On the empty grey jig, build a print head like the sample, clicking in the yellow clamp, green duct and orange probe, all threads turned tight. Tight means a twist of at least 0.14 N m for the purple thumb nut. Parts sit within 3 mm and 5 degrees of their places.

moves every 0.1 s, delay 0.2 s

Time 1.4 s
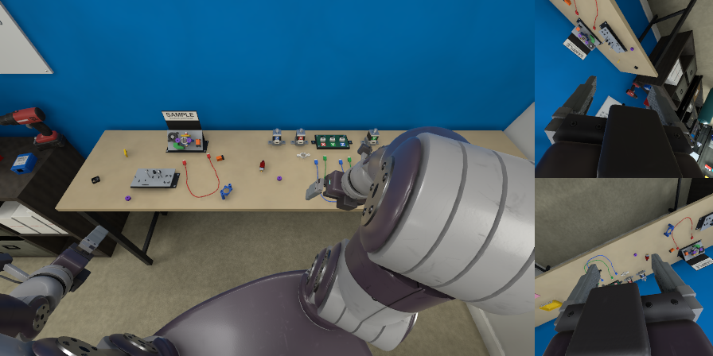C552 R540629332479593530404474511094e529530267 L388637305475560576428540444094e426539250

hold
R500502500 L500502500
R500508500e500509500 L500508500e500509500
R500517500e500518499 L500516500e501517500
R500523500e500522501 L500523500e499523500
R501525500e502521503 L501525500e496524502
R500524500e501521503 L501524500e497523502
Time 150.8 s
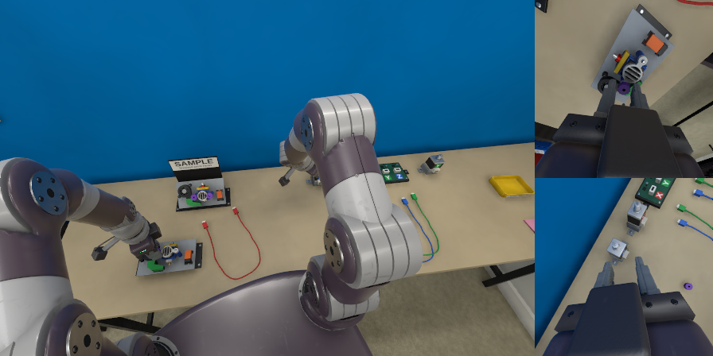C552 R544654379546578542571496429041e525553314 L417669312500600501574501433029e429551281

L500499499500445500500
L500499499500445500500
L500500499500446500500
L500500499500446500500
L500499499500445500500
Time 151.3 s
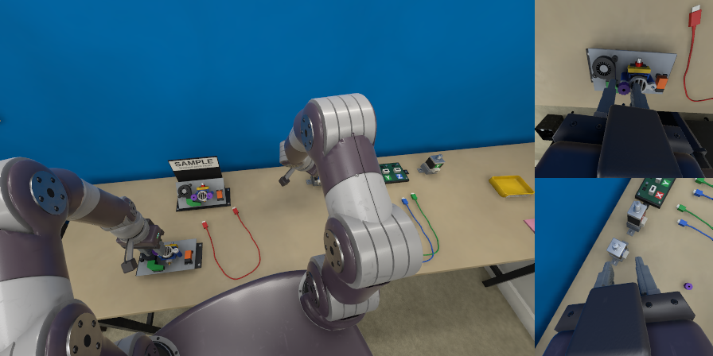C552 R544654379546578542571496429041e525553314 L417669312499600500598501520029e430551281

L500499499501445500500
L500499499501445500500
L501499499500445499500
L501499499500445499500
L500500499500445500500
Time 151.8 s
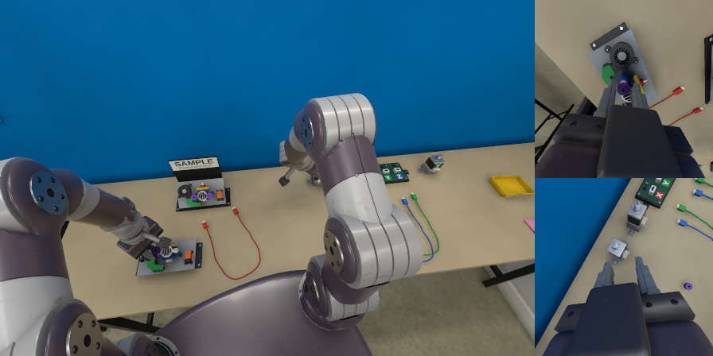C552 R544654379546578542571496429041e525553314 L417669312499600501532500595029e429551281

L500500499500445500500
L500499499500445500500
L500499499500445500500
L500499499500445500500
L500499499500445500500
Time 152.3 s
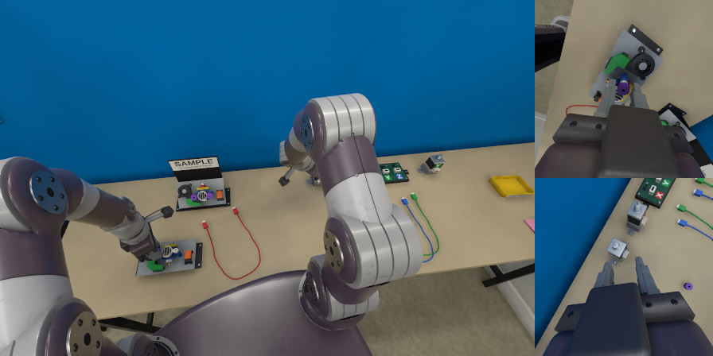C552 R544654379546578542571496429041e525553314 L417669312500600500426500567029e429551281

L500499499500446500500
L500499499500449501500
L500499499500468501500
hold
hold
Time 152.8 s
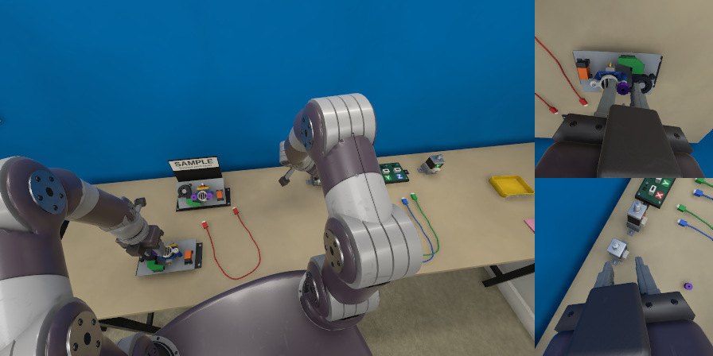C552 R544654379546578542571496429041e525553314 L417669312499600500401499487029e429551281

hold
L501500499500523500490
L501500499500546500500
L500499499500554500500
L500499499500555500500
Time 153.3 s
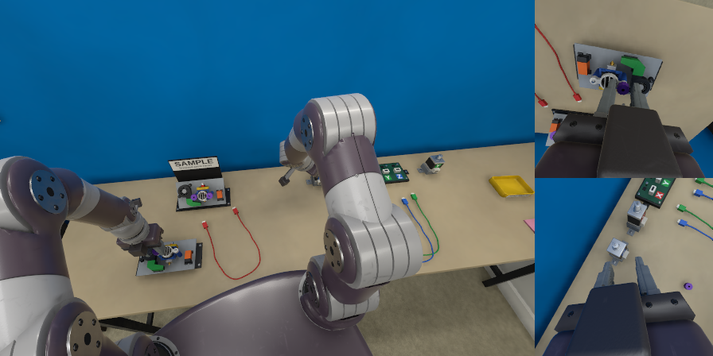C552 R544654379546578542571496429041e525553314 L417669312499600500400499507029e429551281

L500499499500555500500
L500500499500555500500
L500500499500555499500
L500500499500555500500
L500500499500555500500
